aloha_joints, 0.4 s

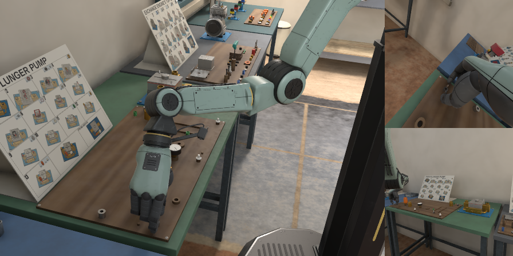R joints -29 23 73 30 -73 -55, 552 382 832, 0 0 -100, 16 99 0, 22, tips 20 27 149, 20 85 150, 8 53 90, -13 49 80. Torso joints 710. Base. Camera 496 1088 1458, -2 -88 -48, -100 -1 6
[-0.501, 0.403, 1.267, 0.517, -1.278, -0.958, 0.19, 0.020, 0.027, 0.149, 0.020, 0.085, 0.150, 0.008, 0.053, 0.090, -0.013, 0.049, 0.080, 0.710, 0.000, 0.000, 0.000]

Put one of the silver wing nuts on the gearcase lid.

[-0.501, 0.402, 1.267, 0.517, -1.277, -0.959, 0.13, 0.020, 0.032, 0.149, 0.020, 0.079, 0.150, 0.008, 0.052, 0.089, -0.013, 0.049, 0.080, 0.710, 0.000, 0.000, 0.000]
